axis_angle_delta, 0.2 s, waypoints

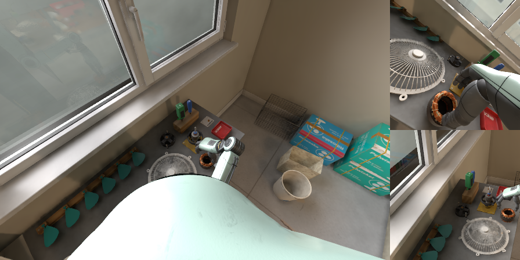R 478 -123 100, 0 0 -100, 74 67 0, 83, tips 20 5 149, 31 107 150, 8 107 150, -13 49 79. Base. Head -8 56. Camera 100 -10 935, 56 -7 -83, -13 -99 0

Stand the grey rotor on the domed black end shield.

position: 2.9 2.9 3.0; rotation: 0.59 0.81 0.08 0.2; gripper: 6.7; thumb: 0.0 1.0 0.0; index: 0.0 -1.0 0.0; middle: 0.0 -0.6 0.0; ring: 0.0 -0.1 -0.1
base: 0.0 0.0 0.0
head: -0.1 0.0
